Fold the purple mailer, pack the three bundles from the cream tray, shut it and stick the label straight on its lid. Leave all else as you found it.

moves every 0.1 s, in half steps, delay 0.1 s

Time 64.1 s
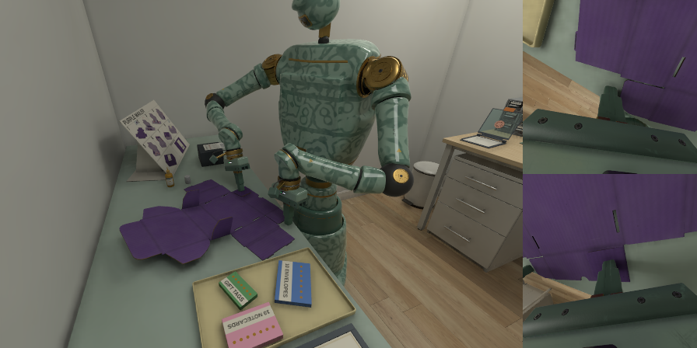C527 R481625457517594469440535572000e448558541 L522626409500599489436509576000e591581397

L487498515
L492498511
hold
R500506500
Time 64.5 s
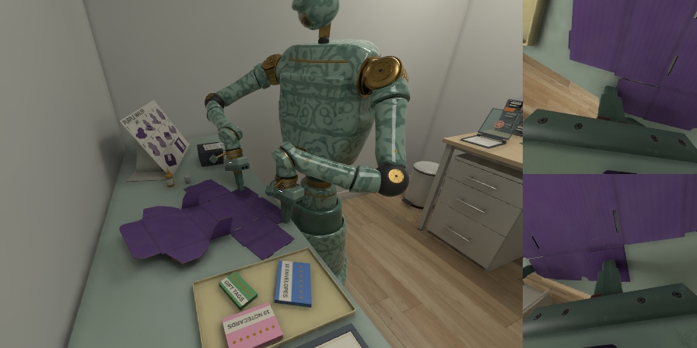C527 R481625458516594469440534572000e448558541 L520626411501599488436510576000e589581398

hold
L498498503
L497490505
L497482505503500502500
L495480507513500509500
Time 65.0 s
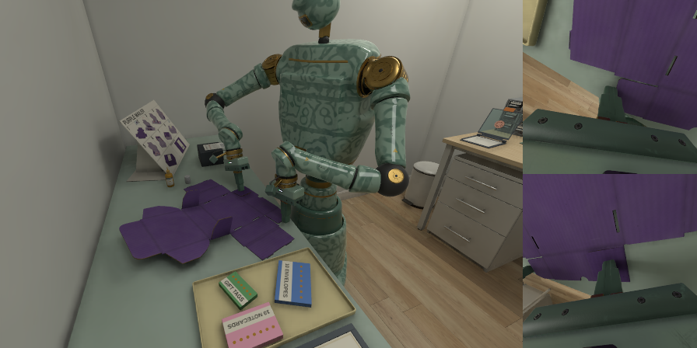C527 R481625458516594469440534573000e448558541 L520625411501599488436510576000e589581397

L493478510522500518500
L491478513527500524500e543506506
L488480516530500527500e546510511
L485484521531500525500
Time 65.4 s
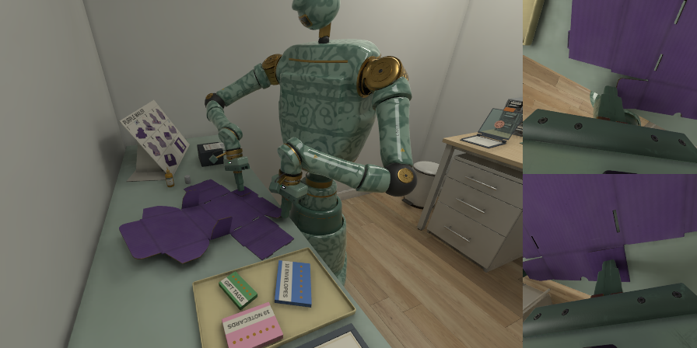C527 R481625458516594469440534573000e448558541 L519621412489599501436492576000e594581397

L480490525526500521500
L474494533522500518500
L468500541517500514500
L462506549513502509500
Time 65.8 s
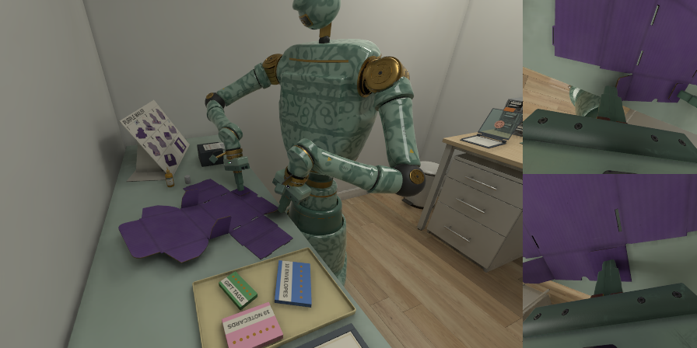C527 R480625458516594470440533573000e448557541 L516617415474595519439468572000e600582399

L464506543507500505500
L466504540
L468510538498500499500e461518526
L470520535495500497500
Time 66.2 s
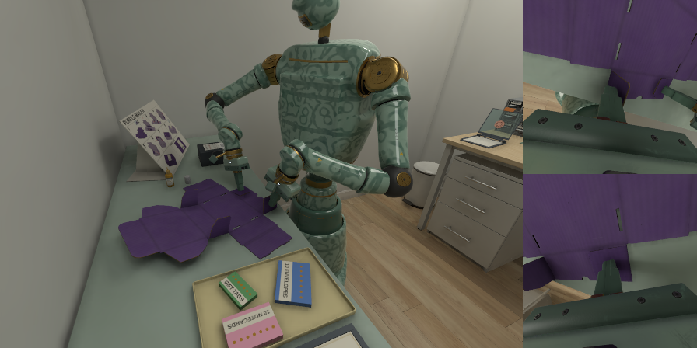C527 R481625458516594469440534573000e448558541 L508618425470592524441462571000e594586403

L476526530495500497500
L488526516497500498500
L497522505
hold
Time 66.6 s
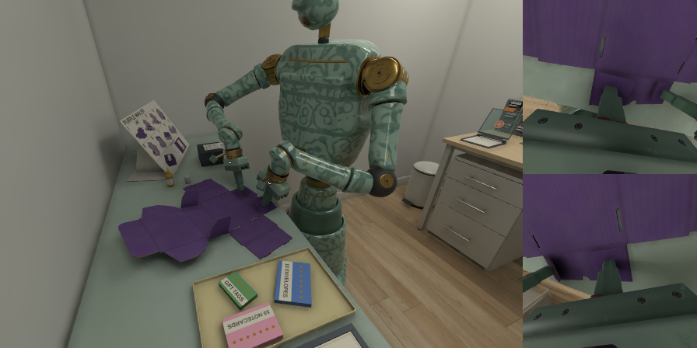C527 R481625458516594469440534573000e448558541 L503623431472594521440466572000e588589408

R501500498499500502500 L502498497
R501466498499500504500 L507462493496500499500
R503430502503500510500 L514426490490500497500
R503428517507502525500 L526428491474498496500
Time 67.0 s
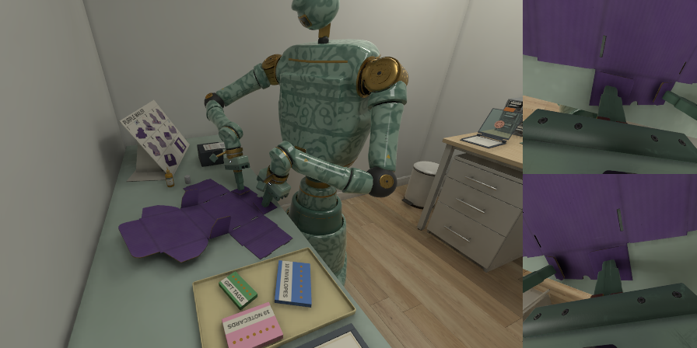C527 R481622458515594469440533572000e447556541 L503621430472594520439467572000e588588407

R502446531511504540500 L536446494459496495500
R502458538512506548500 L539458494452494495500
R499468536513506547500 L536466494452496495500
R498480520509502529500 L521480495471498496500
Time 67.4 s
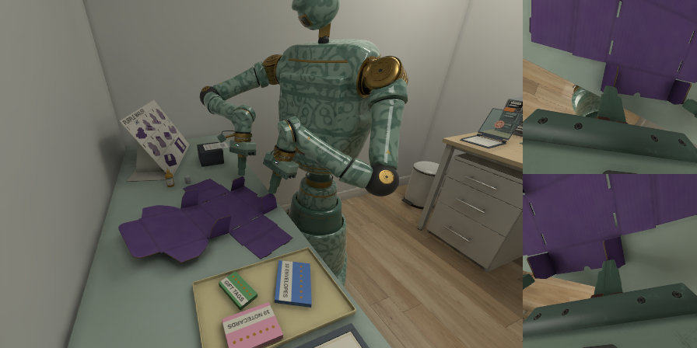C527 R482609464489596476436511576000e444549534 L511608429475596493437489576000e584583400

L507494497
R500498503500500503500 L503500500498500499500
hold
hold
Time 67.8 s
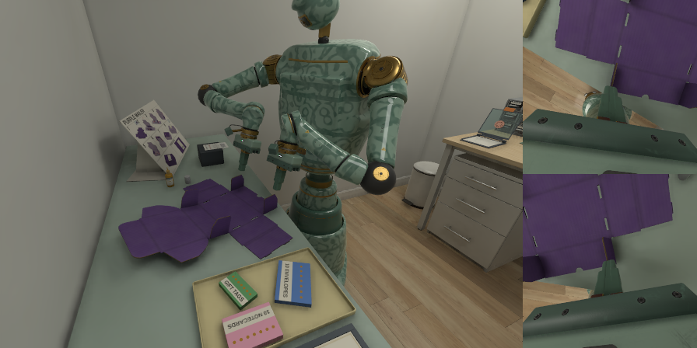C527 R481607466476595480436501577000e444547529 L513606428476595480436500577000e581580398

R492514501500500500530 L492514501500500500530
R483532503 L483530503
R480556498 L481554496
R481568489 L482568487
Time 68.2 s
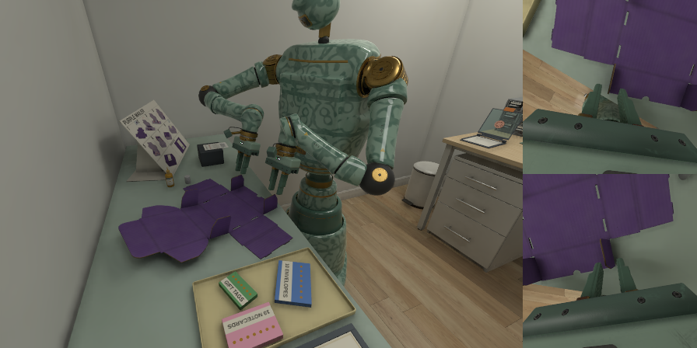C527 R479610466476595480436500577030e445549531 L511609428476595480436500577030e581582401

R490546490 L490546490
R498514496500500500500 L498516496
hold
hold
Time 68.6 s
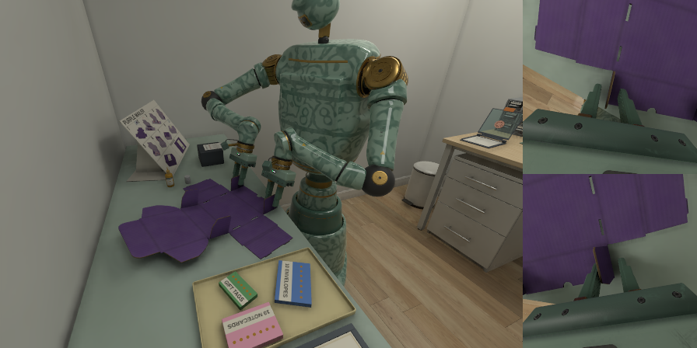C527 R477620465476595480436500577030e447554532 L509619426476595480436500577030e583585403

R500500500500500500470 L500498500500500500470
hold
hold
hold
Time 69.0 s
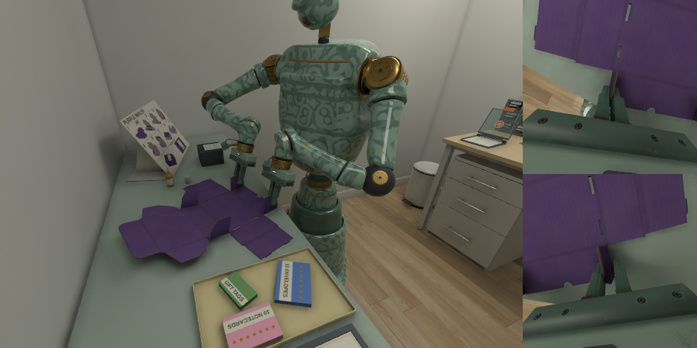C527 R477620465476595480436500577003e447554532 L509619427476595480436500577002e583585403

R499498502502500497500 L501500498502500497500
R494494498517500483500 L496496495517500480500
R487490493532500466500 L491490491530500462500e444468479
R483488490539502456500 L488490486538500454500
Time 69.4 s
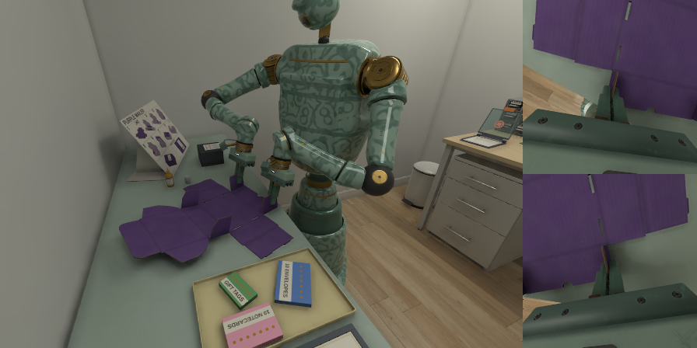C527 R477619464482597485436500577002e446552531 L508618426481597485436499577002e581584402

R479490488542502451500 L484490484542500449500
R479492485544502453500 L484492484542500449500
R477496484543502454500 L483496483541500450500
R479500485541502456500 L483498483541502453500
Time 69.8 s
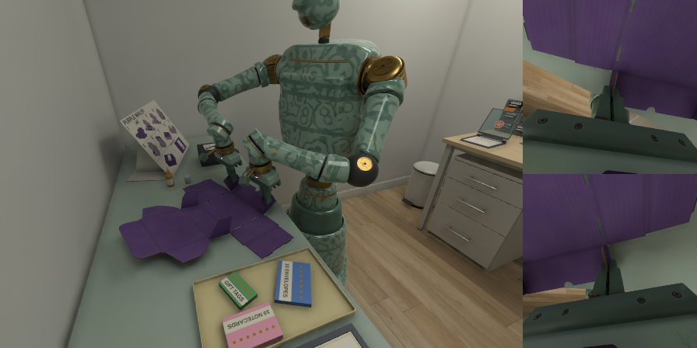C527 R473616462519597515436501577002e446546521 L505615424518597515436500577002e565572397

R480502486535502461500 L484500484538500458500
R487504491520502480500 L490502490520500475500
R494504498507500497500
R499504502500500503500
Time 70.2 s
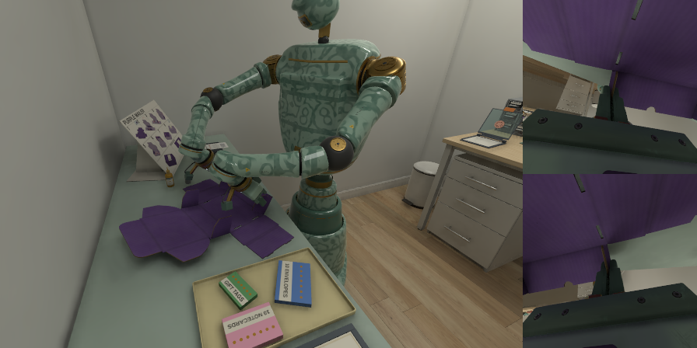C527 R470615459546581537436501577002e452547506 L501614420544581538435500576002e549562400

hold
hold
R499504502499500504518 L503502502499502502518
R502504504495500511500 L505500503494502508500
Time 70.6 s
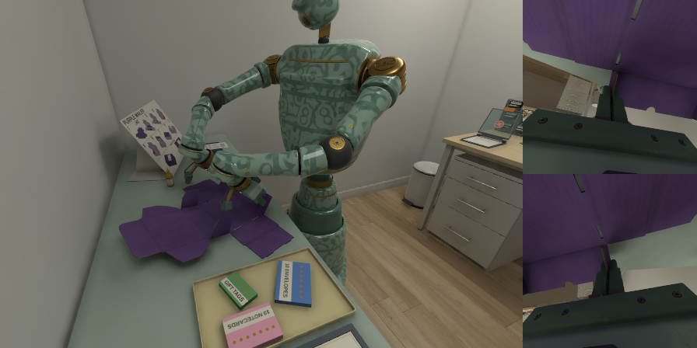C527 R470615459546581537436501577002e452547506 L501614421545581538435500576002e549562400

R509504509483500524500 L510500507482502522500
R513496512472500536500 L515496510470500535500
R515472510466500540500 L513474512466500540500
R511448505466500537500 L507450507468500538500
